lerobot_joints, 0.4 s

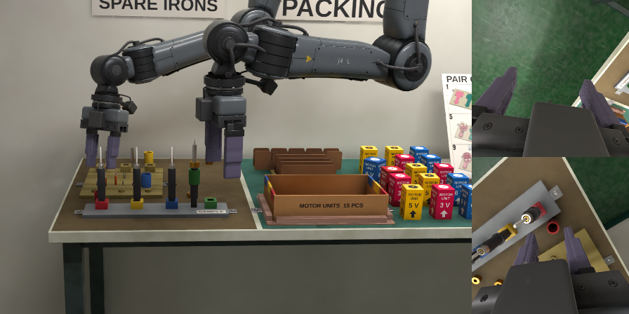R joints 15 -5 2 65 -17 -71 -38, 537 -152 101, 14 19 -97, 79 -61 0, 40. L joints -7 -5 8 110 -18 -102 9, 384 254 205, 0 0 -100, 0 -100 0, 94. Torso joints 648. Base. Camera 736 1310 528, -32 -91 -27, -94 33 3
{"right_j1.pos": 15.4, "right_j2.pos": -5.3, "right_j3.pos": 2.4, "right_j4.pos": 65.0, "right_j5.pos": -16.7, "right_j6.pos": -71.3, "right_j7.pos": -37.6, "right_grip.pos": 43, "left_j1.pos": -7.4, "left_j2.pos": -4.7, "left_j3.pos": 7.8, "left_j4.pos": 109.5, "left_j5.pos": -17.7, "left_j6.pos": -102.1, "left_j7.pos": 9.0, "left_grip.pos": 100, "t1.pos": 648.0, "forward.pos": 0.0, "left.pos": 0.0, "turn_left.pos": 0.0}

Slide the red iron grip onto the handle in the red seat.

{"right_j1.pos": 19.6, "right_j2.pos": -3.5, "right_j3.pos": 4.2, "right_j4.pos": 53.0, "right_j5.pos": -22.7, "right_j6.pos": -63.9, "right_j7.pos": -44.8, "right_grip.pos": 43, "left_j1.pos": -7.4, "left_j2.pos": -4.8, "left_j3.pos": 7.8, "left_j4.pos": 109.6, "left_j5.pos": -17.7, "left_j6.pos": -102.1, "left_j7.pos": 8.9, "left_grip.pos": 100, "t1.pos": 648.0, "forward.pos": 0.0, "left.pos": 0.0, "turn_left.pos": 0.0}
